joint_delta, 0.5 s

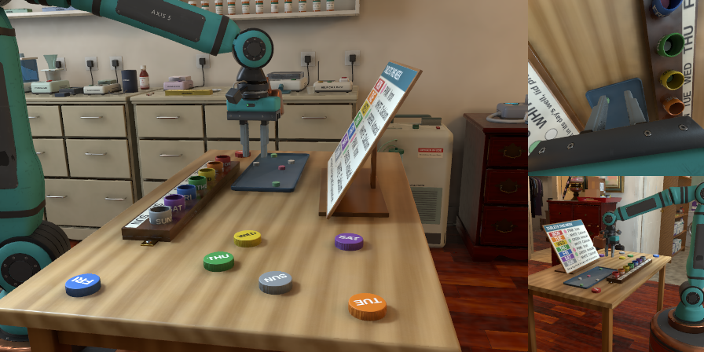R joints -1 -6 117 0 69 -69, 573 7 855, -1 0 -100, -94 34 0, 30. Camera 489 -1068 1091, 9 96 -26, 99 -10 -3

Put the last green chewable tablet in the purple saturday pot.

R475561488503448524500
